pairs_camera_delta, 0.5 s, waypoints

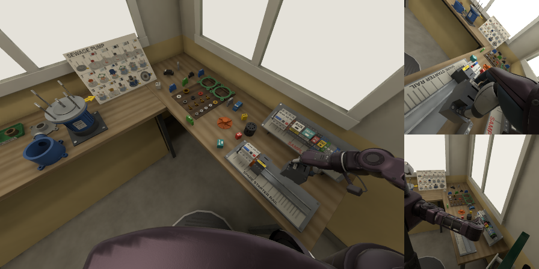R 365 131 543, 0 56 83, -80 -50 34, 32, tips 13 9 105, 13 68 106, 5 38 52, -8 36 47, -18 35 43. Base. Camera 667, 0 -56 -83

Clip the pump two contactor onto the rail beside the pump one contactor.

position x=-27 y=+2 z=+15 rotation rx=+0.2 ry=-18.9 rz=-27.3 grip=-15 thumb thumb_x=+1 thumb_y=+16 thumb_z=-2 index index_x=+1 index_y=-16 index_z=-2 middle middle_x=+0 middle_y=+0 middle_z=+0 ring ring_x=+0 ring_y=-1 ring_z=+1 little little_x=+0 little_y=+0 little_z=+0 | base forward=+0 left=+0 turn_left=+0.0
